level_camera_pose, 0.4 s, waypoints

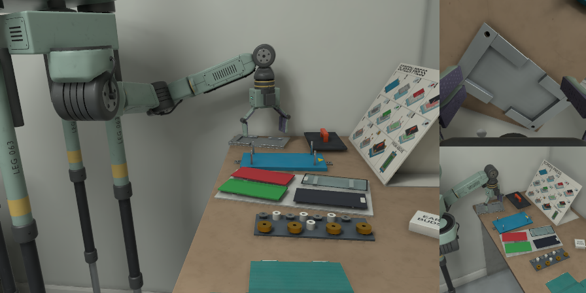R 134 302 1111, 0 100 0, -96 0 -30, 120. Base. Camera 339, -1 29 96, 100 4 0
R533575528500600500404500470120 B500500500

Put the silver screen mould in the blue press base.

R534576529500600500448500415120
